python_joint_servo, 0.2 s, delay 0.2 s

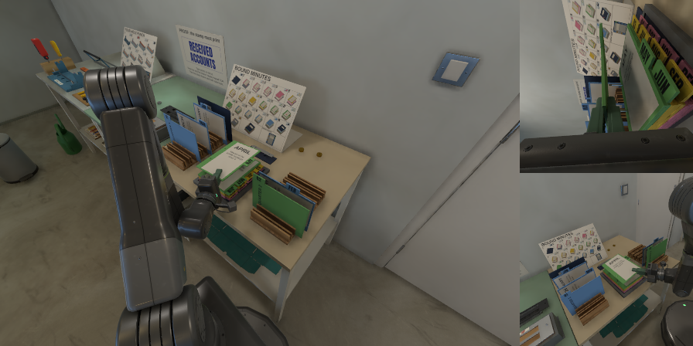R joints 27 60 121 26 -87 -96, 402 -353 885, 59 -80 -6, -12 -1 -99, 3. Torso joints 419. Base. Head -44 45. Camera -110 -58 1463, 50 -49 -71, -70 -72 0
arm.servo_j([0.476, 1.042, 2.106, 0.460, -1.516, -1.673])
arm.gripper.move(0.003)
torso.move(0.419)
base.move(0.000, 0.000, 0.000)
head.move(-0.773, 0.787)

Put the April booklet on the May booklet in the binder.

arm.servo_j([0.477, 1.080, 2.095, 0.457, -1.542, -1.661])
arm.gripper.move(0.000)
